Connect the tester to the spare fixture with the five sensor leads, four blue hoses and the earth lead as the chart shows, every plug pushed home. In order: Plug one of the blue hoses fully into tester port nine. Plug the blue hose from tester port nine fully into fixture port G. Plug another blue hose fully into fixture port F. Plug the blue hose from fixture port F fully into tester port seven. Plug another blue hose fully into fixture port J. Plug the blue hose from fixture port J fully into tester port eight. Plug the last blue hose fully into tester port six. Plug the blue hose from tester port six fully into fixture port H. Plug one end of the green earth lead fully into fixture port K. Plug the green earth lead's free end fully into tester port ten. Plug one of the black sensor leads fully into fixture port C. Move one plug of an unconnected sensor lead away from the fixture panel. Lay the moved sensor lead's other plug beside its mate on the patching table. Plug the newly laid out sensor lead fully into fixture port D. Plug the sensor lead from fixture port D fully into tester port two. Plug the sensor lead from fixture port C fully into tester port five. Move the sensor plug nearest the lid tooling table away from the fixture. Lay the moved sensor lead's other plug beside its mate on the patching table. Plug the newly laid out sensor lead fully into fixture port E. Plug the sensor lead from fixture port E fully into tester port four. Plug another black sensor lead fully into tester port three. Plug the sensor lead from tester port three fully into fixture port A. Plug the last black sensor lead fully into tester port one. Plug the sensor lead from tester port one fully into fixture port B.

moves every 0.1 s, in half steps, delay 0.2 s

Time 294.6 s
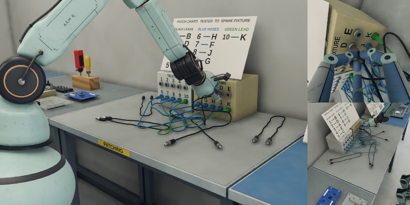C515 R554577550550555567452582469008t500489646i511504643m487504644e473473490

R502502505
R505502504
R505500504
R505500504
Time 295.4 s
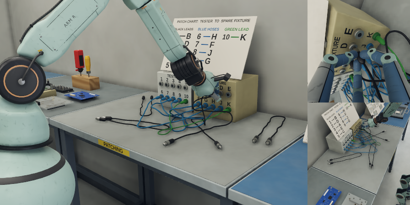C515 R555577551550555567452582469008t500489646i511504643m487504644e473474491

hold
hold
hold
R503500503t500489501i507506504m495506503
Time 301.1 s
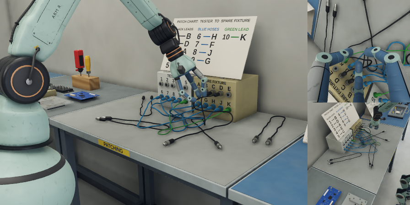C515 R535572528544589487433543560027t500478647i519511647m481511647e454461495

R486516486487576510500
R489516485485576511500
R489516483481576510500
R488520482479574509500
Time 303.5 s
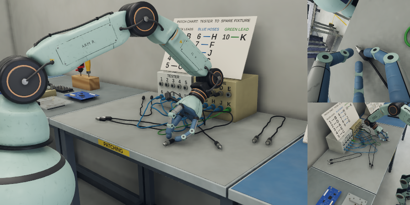C515 R511599503442561446545579541025t500479647i518510647m482511647e487505505

Ri500503501
R498508499i501505502
Ri501506502m499506502
Rt500509500i489499500m511499501
Ri481495492m518495493
Ri483495492
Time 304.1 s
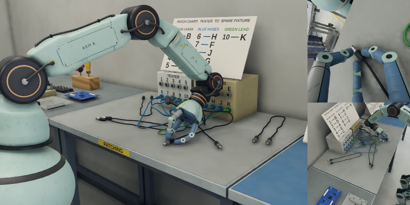C515 R511602503442561446545579542022t500479647i517504645m482505645e488507505

Ri488499494m512500494
Rt500505499i488500495
Rt500507498m512501495
Rt500509497
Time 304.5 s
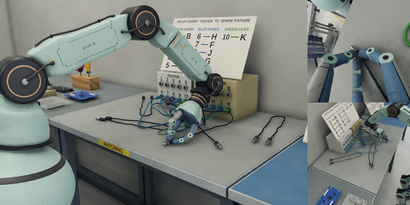C515 R511602503442561446545579542010t500486647i512502645m487502645e488508505

Rt500510496
Rt500510494
Rt500510494
R500504500
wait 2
R500490500
R500474500
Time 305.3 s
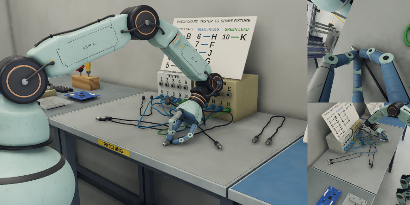C515 R511602503442561446545579541008t500489646i512503645m487503645e488507505

R502456501t500496502
R505448504t500490505i488496494m512497494
R503466503t500486507
Rt500487505
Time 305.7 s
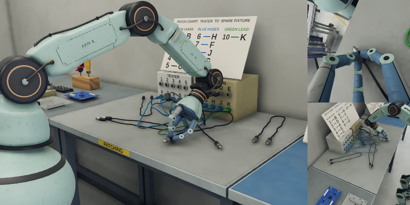C515 R511597503442561446545579542007t500493644i512505646m487505646e487504505

R500500500t500499500i488498494
Rt500507497
R500494500
R499468502
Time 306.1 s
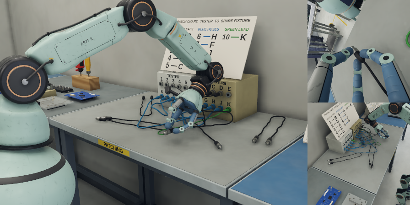C515 R511592503442561446545579542016t500479651i512504645m487504645e486501504

R498440506500496500500
R490430520500480494500
R484436537502462488500
R479452548503452486500
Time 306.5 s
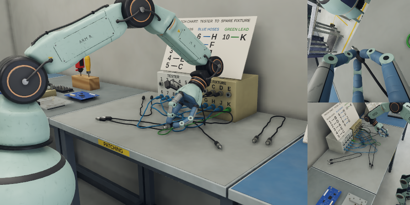C515 R511586504443561446545579542011t500486648i512504645m487504645e484497504

R478466551501446487500
R479476550499444491500
R479482548498446493500
R479484548498446493500
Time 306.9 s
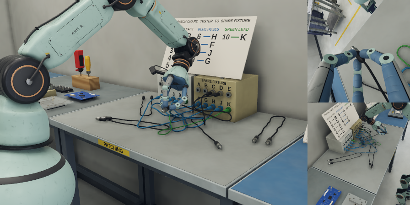C515 R508575513470567432534574558011t500486648i512504645m487504645e470484510

R478486545498446493500
R480486541498446495500
R480486541497444497500
R480488540496444499500
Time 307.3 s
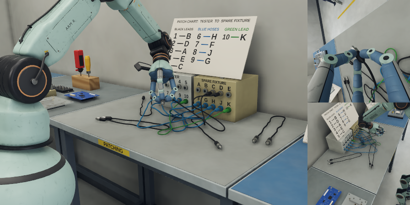C515 R505571523504567426512574567011t500486648i512504645m487504645e458477515

R481488538496446499500
R482488540496446499500
R485490539494446498500
R485492539494446498500
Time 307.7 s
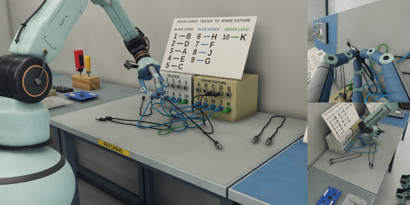C515 R501568532536564432485575564011t500486648i512504645m487504645e447471516

R485494539494446500500
R486496542491446501500
R488498542491444501500
R490500543491444501500
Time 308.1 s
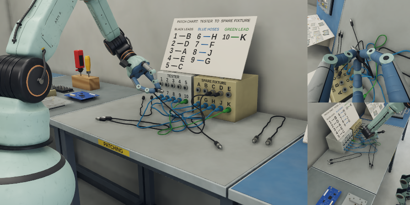C515 R499566541561561450462578549011t500486648i512504645m487504645e439466515

R491500544491446501500
R493502546489448500500
R492504548489446500500
R492506553487446499500
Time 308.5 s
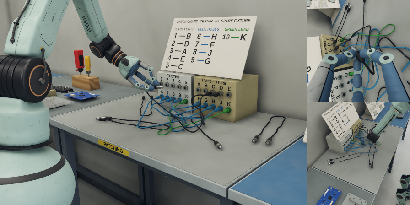C515 R497566552577559475446581523011t500486648i512504645m487504645e434463512

R492506553487446499500
R493508555487446501500
R494506560487446499500
R494508564488446498500
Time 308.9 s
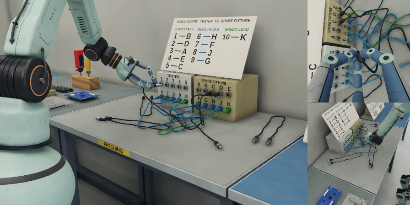C515 R495567564582558501442581492011t500486648i512504645m487504645e433462511

R497510569486448497500
R503514576486450497500
R513518578487454495500
R524524570491464495500
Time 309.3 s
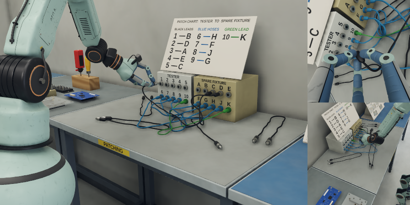C515 R494569579576559527453579461011t500486648i512504645m487504645e434462512

R532526560493476495500
R533524543497488497500
R528520528
R518512515
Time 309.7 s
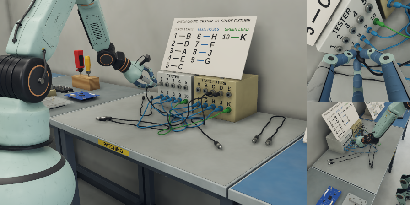C515 R497575595569559542468576444011t500486648i512504645m487504645e438468517

R507502505502500501500
hold
hold
R508496507500498500500
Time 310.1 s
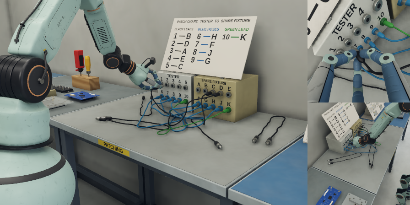C515 R501577599569559543470577443011t500486648i512504645m487504645e441472520

R515492512501498498500
R512496509
R506502507
R504504506
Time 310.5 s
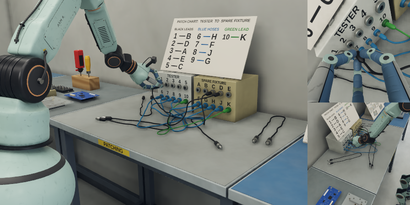C515 R503577600568558544471577443011t500486648i512504645m487504645e441472520

R502504505
R503504503
R503502503
R503500503
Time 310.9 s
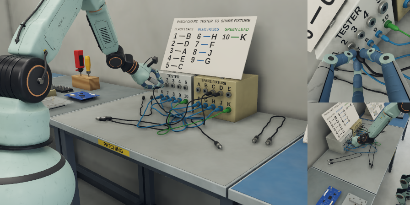C515 R504577601569558544471577443011t500486648i512504645m487504645e442473521

R503500503
R503500503
hold
hold
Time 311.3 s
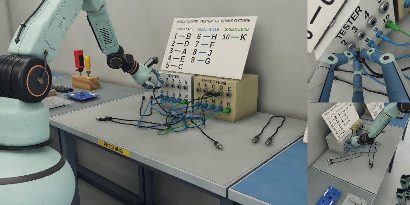C515 R504577602569558544471577443010t500486648i512504645m487504645e442474522

R507500505
R510498508
R508500507
hold
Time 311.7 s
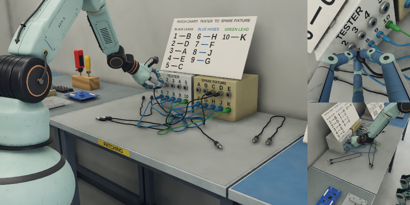C515 R505577602569558544471577443010t500486648i512504645m487505645e442474522

hold
hold
R501500503t500501499i494499497m506499497
R500500500t500499500i499500500m500499500
R499500497t500497500i502501500m498501500
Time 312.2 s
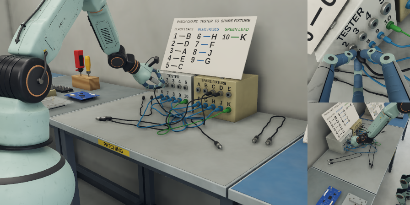C515 R505577602568558544471577443011t500487648i512505645m487505645e443474522

R495500496500498500500t500495500i503502500m497502500
R490502492t500492500i505504500m495504500
R487502489499498502500t500495500i506506501m495505501
R490500492499498502500i503503501m499503501
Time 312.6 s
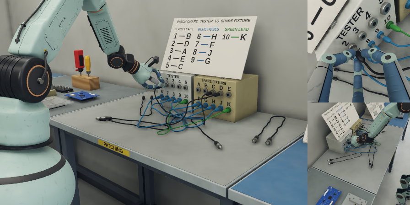C515 R504577602568558544471577443017t500483647i515506645m485506645e442474522

Rt500500499i500501501
hold
Ri499500500
Rt500507500i491495500m509495500
R500500500i481490489m519490489
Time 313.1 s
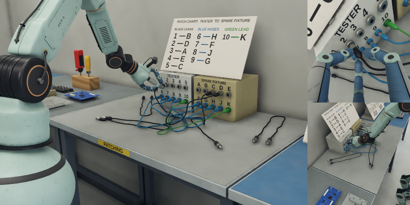C515 R503577600567559545471577443024t500480647i518510646m482510646e442472521

Ri481490489m519489489
Ri482490487m518490487
Rt500502500i481492487m518492487
Rt500504499i481494487m519493487
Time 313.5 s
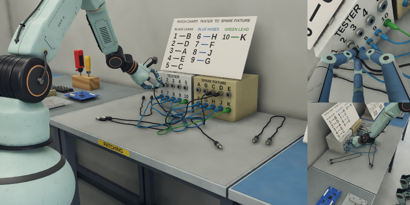C515 R503577600567559545471577443007t500485647i509503643m491503643e442473521

Rt500506498
Rt500508497
Rt500509496
Rt500510495
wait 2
R504500506
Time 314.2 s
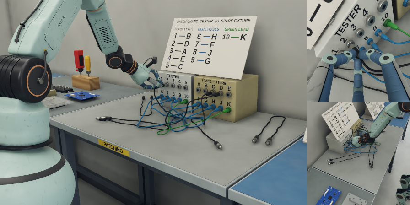C515 R503577600567559545471577443006t500486647i509503643m492503643e442472521

R509500510
R515500512
R516500515
R516500515t500497502
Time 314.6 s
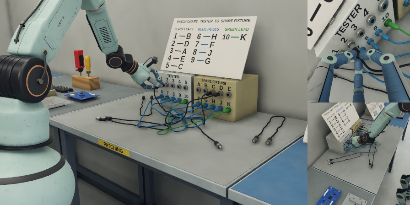C515 R503577601567559545471576442005t500488646i509504643m492505643e442473521

R515500512t500495502
R515500512t500493503
Rt500494502
Rt500499500
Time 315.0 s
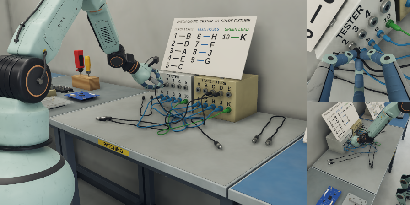C515 R504577602567559545471576442007t500486647i510505643m492506643e443474521

Rt500503499
R513500511t500497498i502502501m498500501
R508502507i512507505m487506505
R502504501i513507505m485507505
R496506494i512506504m486506504
